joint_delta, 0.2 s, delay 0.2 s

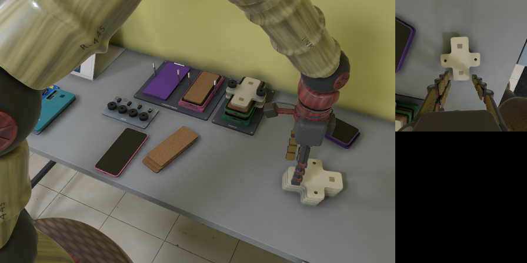R joints 23 22 30 88 0 40 43, 568 -231 69, 0 0 -100, -91 -41 0, 58. Torso joints 195. Base. Camera 23 -338 744, 56 39 -73, 56 -83 -2

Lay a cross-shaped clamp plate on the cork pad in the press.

R501513508496500482499500
